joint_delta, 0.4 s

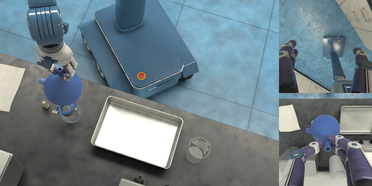R joints 161 45 68 -42 -86 -63, 499 -559 338, 0 0 -100, 67 74 0, 7, tips 0 -12 145, 12 11 146, -12 12 146. L joints 161 0 82 0 -79 90, 547 225 391, 0 0 -100, 0 -100 0, 126, tips 0 75 145, 12 -74 147, -12 -74 147. Torso joints 756. Camera 1007 -639 1295, -34 24 -91, 46 89 6

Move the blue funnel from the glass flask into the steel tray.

R469461498542519558493t500508497i500494498m500494498 L498501498499500500500
